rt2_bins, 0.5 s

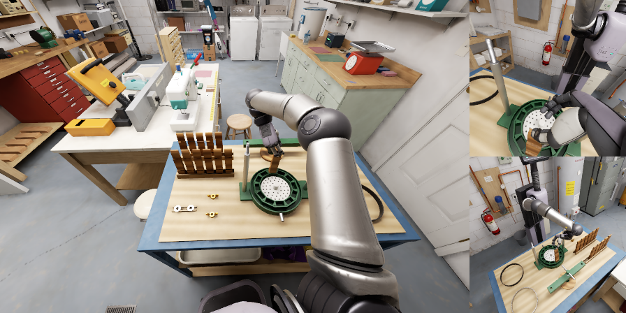R 493 -304 1079, -7 -56 -82, -92 36 -17, 26, tips 13 19 105, 20 58 105, 5 57 105, -8 34 56. Base. Head -16 47. Camera 128 -23 1500, 65 -18 -73, -27 -96 0

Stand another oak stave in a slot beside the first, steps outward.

0 125 134 146 152 100 31 182 128 129 128 128 128 128 128 129 128 128 128 128 128 128 128 128 128
